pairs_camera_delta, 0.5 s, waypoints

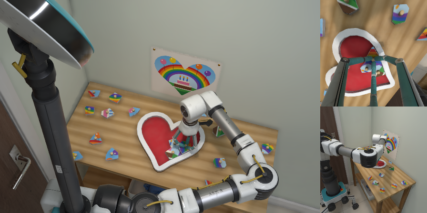R 112 168 1617, -2 57 82, -39 75 -53, 7, tips 0 -11 198, 7 5 198, -9 5 198. Base. Camera 1472, 2 -57 -82

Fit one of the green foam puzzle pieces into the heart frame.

position x=+0 y=+8 z=+12 rotation rx=+0.1 ry=+0.3 rz=+0.2 grip=+2 thumb thumb_x=+0 thumb_y=-1 thumb_z=+0 index index_x=+1 index_y=+1 index_z=+0 middle middle_x=-1 middle_y=+0 middle_z=+0 | base forward=+0 left=+1 turn_left=+0.0
